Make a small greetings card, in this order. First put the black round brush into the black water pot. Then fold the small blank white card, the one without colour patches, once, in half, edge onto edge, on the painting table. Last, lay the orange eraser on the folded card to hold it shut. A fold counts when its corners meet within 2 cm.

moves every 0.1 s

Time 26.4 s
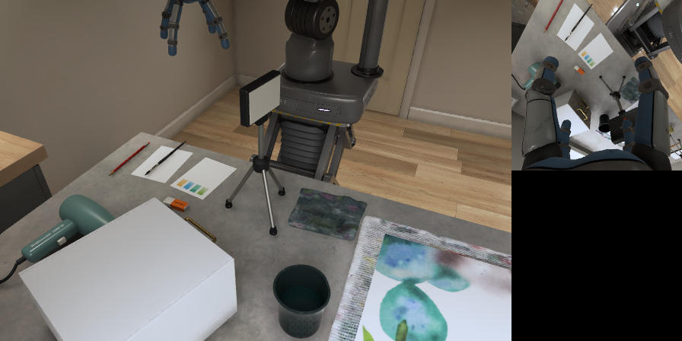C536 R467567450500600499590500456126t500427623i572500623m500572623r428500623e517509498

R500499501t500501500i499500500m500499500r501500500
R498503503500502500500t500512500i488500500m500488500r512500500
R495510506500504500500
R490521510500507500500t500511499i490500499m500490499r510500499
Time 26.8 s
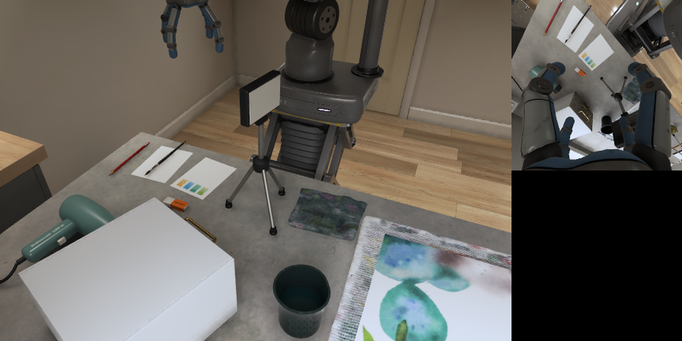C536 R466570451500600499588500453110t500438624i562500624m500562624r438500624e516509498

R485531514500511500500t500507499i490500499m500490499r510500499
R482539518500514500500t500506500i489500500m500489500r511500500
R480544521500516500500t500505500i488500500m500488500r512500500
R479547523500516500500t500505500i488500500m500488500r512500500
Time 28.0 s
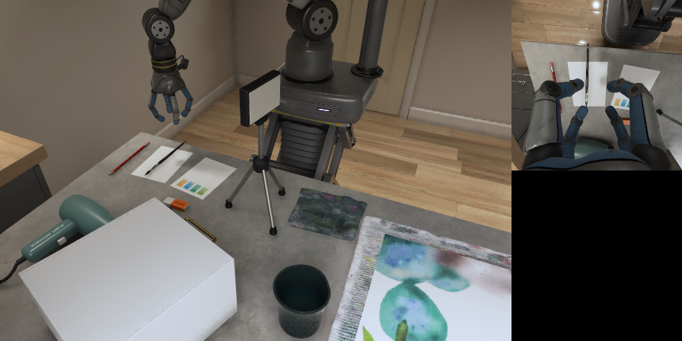C536 R442628480500600500538500407046t500468623i528500623m500528623r472500623e490523498

R494521514500508501500t500508498i484500495m500484495r516500495
R497511508500505500500t500504500i498500500m500498500r502500500
R499504503t500510496i486500494m500486494r514500494
R500500501t500500501i506500502m500506502r494500502
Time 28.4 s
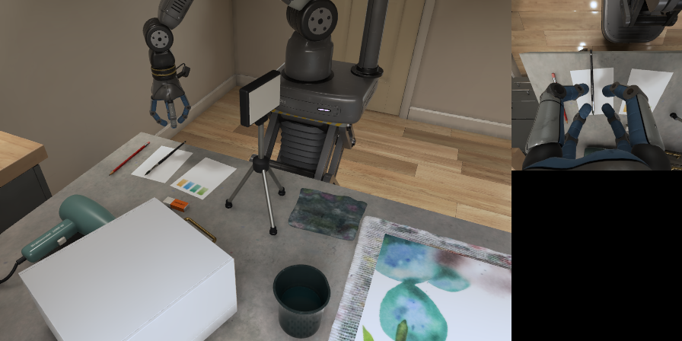C536 R441632483500600500532500405026t500478621i518500620m500518620r482500620e486527498

hold
hold
hold
hold
R501498501
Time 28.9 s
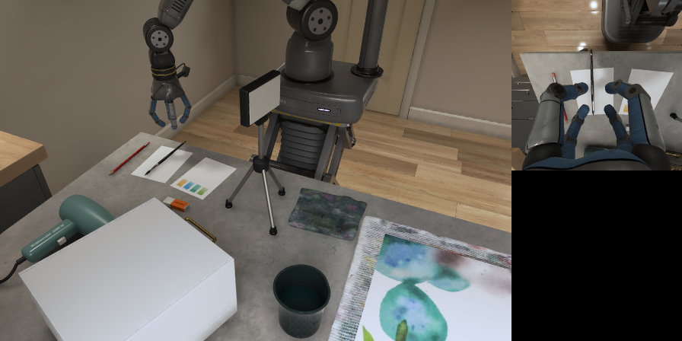C536 R441632483500600500532500405038t500474623i525500623m500525623r475500623e486527498

hold
hold
R500500501
R499507500
R497515499
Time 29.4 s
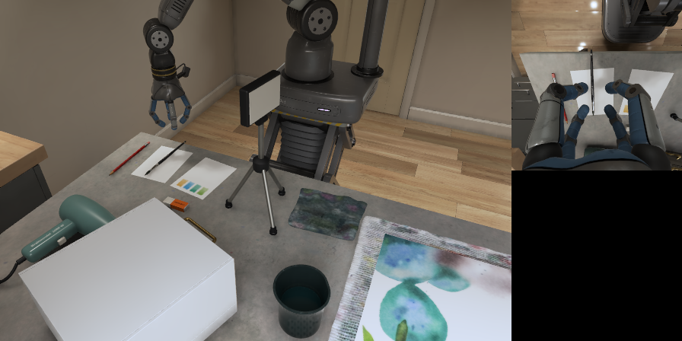C536 R441633483500600500532500405038t500474623i525500623m500525623r475500623e486527498

R495525499
R494531498500501500500
R494531498
R495528498
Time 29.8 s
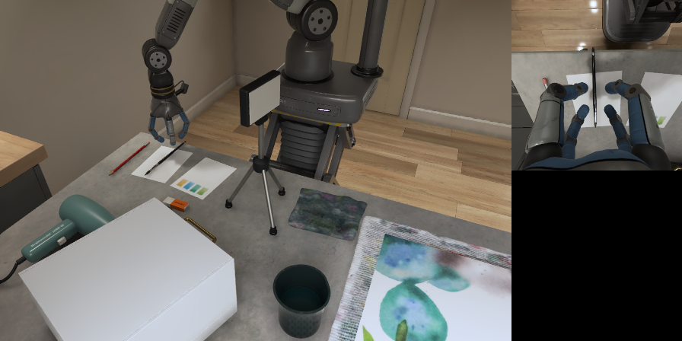C536 R438646482501600500531500405038t500474623i525500623m500525623r475500623e479536496

R496521499
R498513500500501501500
R499506501
hold
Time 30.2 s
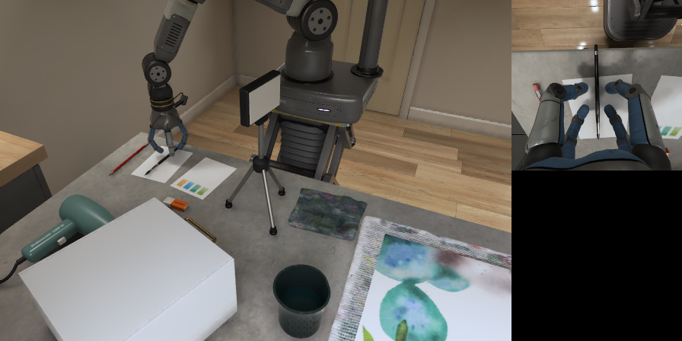C536 R437653481500600500530500405038t500474623i525500623m500525623r475500623e476541495

R501499501
hold
R501499500
R500501500
R500504501
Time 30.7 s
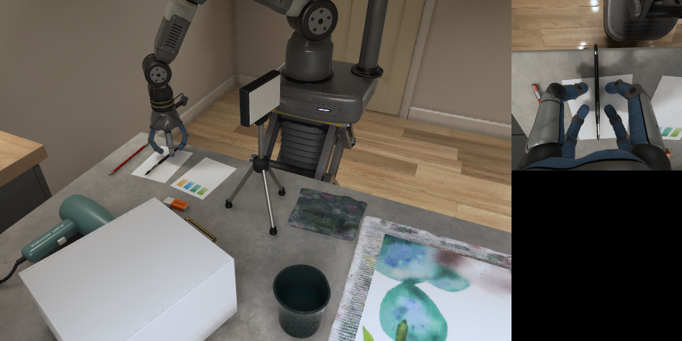C536 R437653481500600500530500405038t500474623i525500623m500525623r475500623e476542495

R500505501
R500505501
R500504501
R500504501
